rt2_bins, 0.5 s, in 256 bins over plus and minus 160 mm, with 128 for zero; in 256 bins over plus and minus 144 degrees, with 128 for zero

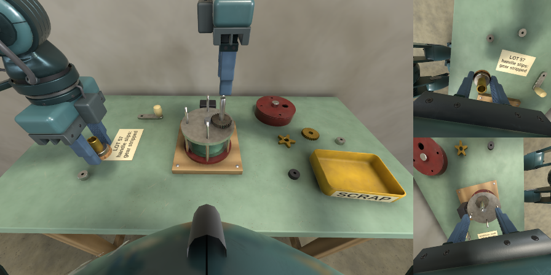R 406 -33 210, 0 -1 -100, -100 1 0, 58. L 319 208 111, 0 0 -100, 100 -1 0, 37. Base. Head 0 46. Camera 110 0 357, 70 0 -72, 0 -100 0

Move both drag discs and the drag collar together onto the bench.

0 128 128 128 128 128 128 121 126 135 65 128 128 128 255 128 128 128 128 128
